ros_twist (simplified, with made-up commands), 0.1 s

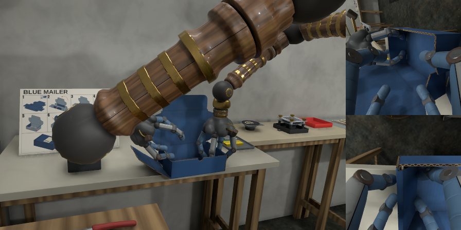R 565 -26 36, 0 1 -100, 81 59 1, 57, tips 0 -31 179, 46 0 179, 0 46 179, -29 0 179. L 607 169 115, -12 -87 -47, -63 44 -64, 91, tips 0 55 179, 55 0 179, 0 -55 179, -55 0 179. Base. Camera -192 643 457, 84 -49 -24, -50 -87 5

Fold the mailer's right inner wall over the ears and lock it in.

right_twist: {linear: {x: 0.002, y: -0.003, z: 0.003}, angular: {x: 0.00, y: 0.00, z: 0.00}}
right_gripper: {position: 0.052}
right_thumb: {thumb_x: 0.000, thumb_y: 0.016, thumb_z: 0.000}
right_index: {index_x: 0.000, index_y: 0.000, index_z: 0.000}
right_middle: {middle_x: 0.000, middle_y: 0.000, middle_z: 0.000}
right_ring: {ring_x: 0.000, ring_y: 0.000, ring_z: 0.000}
left_twist: {linear: {x: 0.000, y: 0.000, z: 0.000}, angular: {x: 0.00, y: 0.00, z: 0.00}}
left_gripper: {position: 0.093}
left_thumb: {thumb_x: 0.000, thumb_y: 0.000, thumb_z: 0.000}
left_index: {index_x: 0.000, index_y: 0.000, index_z: 0.000}
left_middle: {middle_x: 0.000, middle_y: 0.000, middle_z: 0.000}
left_ring: {ring_x: 0.000, ring_y: 0.000, ring_z: 0.000}
cmd_vel: {linear: {x: 0.000, y: 0.000}, angular: {z: 0.00}}
